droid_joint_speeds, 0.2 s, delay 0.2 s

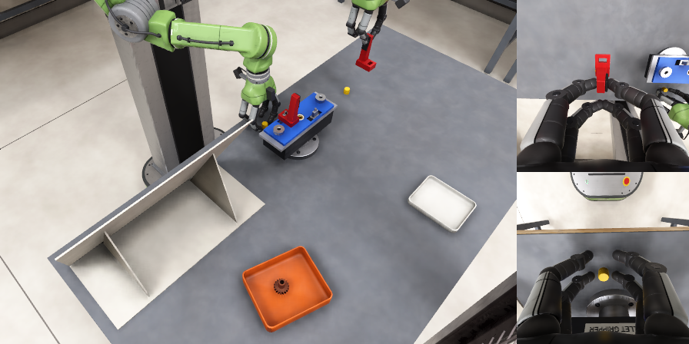R joints -31 -22 43 73 142 111 84, 385 -26 16, 6 0 -100, -2 100 0, 27, tips 19 -21 147, 18 22 146, -18 21 147, -18 -21 146. L joints 5 -19 88 42 123 144 -152, 494 237 221, 0 1 -100, 1 -100 -1, 9, tips 19 11 145, 18 -14 146, -18 -4 145, -18 4 145. Torso joints 846. Base. Camera 948 -594 828, -43 43 -80, 70 71 1

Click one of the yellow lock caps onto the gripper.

[0.00, 0.00, 0.00, 0.00, 0.00, 0.00, 0.00, 0.90, 0.000, 0.018, 0.000, 0.000, -0.018, 0.000, 0.000, -0.018, 0.000, 0.000, 0.022, 0.000, 0.00, 0.00, 0.00, 0.00, 0.00, 0.00, 0.00, 1.00, -0.005, 0.005, 0.000, 0.010, 0.000, -0.005, 0.000, 0.000, 0.000, 0.000, 0.000, 0.000, 0.000, 0.000, 0.000, 0.00]
